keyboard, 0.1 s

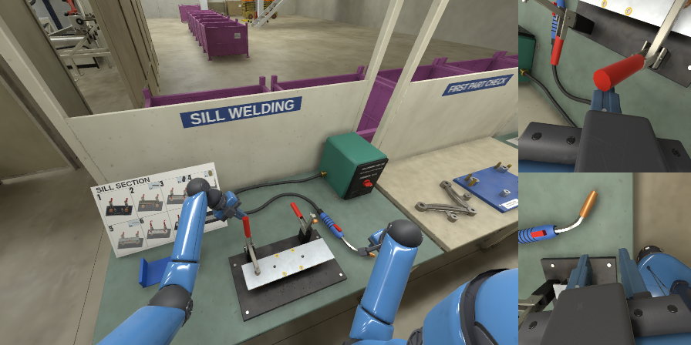R 417 691 341, 15 96 22, 42 14 -90, 38. L -54 650 468, 63 78 7, -68 59 -44, 0. Base. Camera 886, 0 67 75, 100 0 0

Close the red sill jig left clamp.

R> r1 L> r1 s1 B -1 0 0.0
